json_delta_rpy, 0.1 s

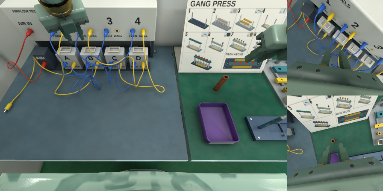R 466 -340 212, 35 0 -94, 0 -100 0, 26. L 552 227 221, 31 16 -94, 45 -89 0, 26. Base. Head 0 59. Camera 154 0 508, 51 0 -86, 0 -100 0

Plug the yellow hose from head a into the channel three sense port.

{"left": {"position": {"x": -7.2, "y": 9.4, "z": -1.7}, "rotation": {"roll": 0.0, "pitch": 0.1, "yaw": 4.1}}}
